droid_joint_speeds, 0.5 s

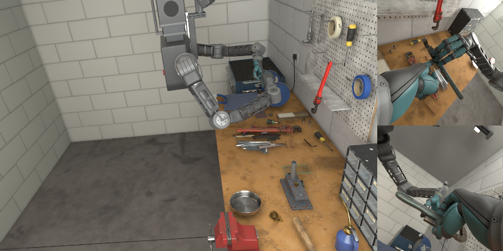R joints 21 24 -18 91 125 -65 -79, 517 -56 381, 9 89 -44, 5 43 90, 30, tips 14 19 124, 21 63 125, 4 64 125, -12 67 121. L joints 66 31 -66 90 105 -81 43, 453 3 380, -79 -34 -51, -60 53 59, 0, tips 25 -84 87, 34 -148 91, 5 -40 64, -10 -37 59. Torso joints 693. Camera -38 -1742 1061, 3 88 -48, 99 -9 -11

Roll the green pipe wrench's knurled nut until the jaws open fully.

[0.00, 0.00, 0.00, 0.00, 0.00, 0.00, 0.00, 0.84, 0.000, 0.000, 0.000, 0.000, 0.000, 0.000, 0.000, 0.000, 0.000, 0.000, 0.000, 0.000, -0.01, -0.13, -0.08, -0.06, -0.06, 0.10, 0.03, 1.00, 0.000, 0.000, 0.000, -0.021, 0.005, 0.010, 0.000, 0.000, 0.000, 0.000, 0.000, 0.000, 0.002]
